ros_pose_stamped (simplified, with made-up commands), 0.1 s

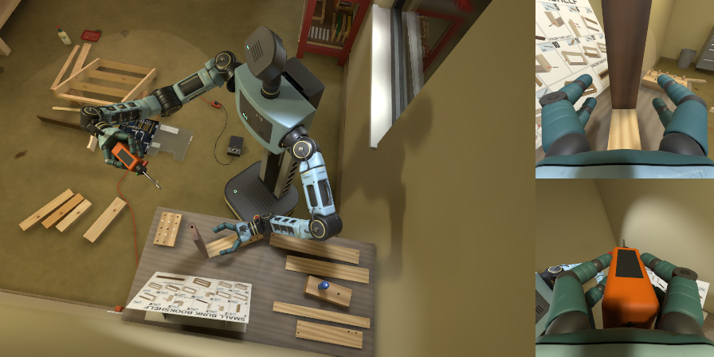R 575 -39 565, -13 99 10, 95 15 -28, 33, tips 19 -22 128, 19 27 130, -19 25 131, -19 -24 131. L 474 241 132, 94 -31 -13, -31 -95 1, 84, tips 19 50 131, 19 -50 131, -19 -50 131, -19 50 131. Base. Camera 577 520 1441, -31 -27 -91, -78 63 8
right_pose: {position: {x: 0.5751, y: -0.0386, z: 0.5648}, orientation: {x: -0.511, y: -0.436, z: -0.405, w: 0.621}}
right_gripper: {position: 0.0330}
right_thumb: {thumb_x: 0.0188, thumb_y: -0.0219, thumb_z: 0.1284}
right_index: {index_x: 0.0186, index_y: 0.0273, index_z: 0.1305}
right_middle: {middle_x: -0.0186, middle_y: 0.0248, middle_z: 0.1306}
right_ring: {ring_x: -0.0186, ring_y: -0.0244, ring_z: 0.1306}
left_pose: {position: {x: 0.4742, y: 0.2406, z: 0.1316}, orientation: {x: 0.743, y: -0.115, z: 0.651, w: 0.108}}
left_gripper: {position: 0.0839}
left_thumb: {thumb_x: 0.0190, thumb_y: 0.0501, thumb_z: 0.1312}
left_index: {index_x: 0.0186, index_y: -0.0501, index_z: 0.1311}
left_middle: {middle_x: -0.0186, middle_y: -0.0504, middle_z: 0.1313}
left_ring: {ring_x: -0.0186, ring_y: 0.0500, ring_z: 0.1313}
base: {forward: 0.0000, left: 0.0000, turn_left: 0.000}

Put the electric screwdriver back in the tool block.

right_pose: {position: {x: 0.5753, y: -0.0388, z: 0.5653}, orientation: {x: -0.511, y: -0.436, z: -0.405, w: 0.621}}
right_gripper: {position: 0.0180}
right_thumb: {thumb_x: 0.0182, thumb_y: 0.0170, thumb_z: 0.1054}
right_index: {index_x: 0.0186, index_y: -0.0303, index_z: 0.0836}
right_middle: {middle_x: -0.0186, middle_y: -0.0301, middle_z: 0.0836}
right_ring: {ring_x: -0.0186, ring_y: 0.0302, ring_z: 0.0837}
left_pose: {position: {x: 0.4702, y: 0.2417, z: 0.1321}, orientation: {x: 0.741, y: -0.115, z: 0.652, w: 0.109}}
left_gripper: {position: 0.0842}
left_thumb: {thumb_x: 0.0190, thumb_y: 0.0506, thumb_z: 0.1311}
left_index: {index_x: 0.0186, index_y: -0.0505, index_z: 0.1310}
left_middle: {middle_x: -0.0186, middle_y: -0.0507, middle_z: 0.1312}
left_ring: {ring_x: -0.0186, ring_y: 0.0506, ring_z: 0.1312}
base: {forward: -0.0001, left: -0.0001, turn_left: 0.000}
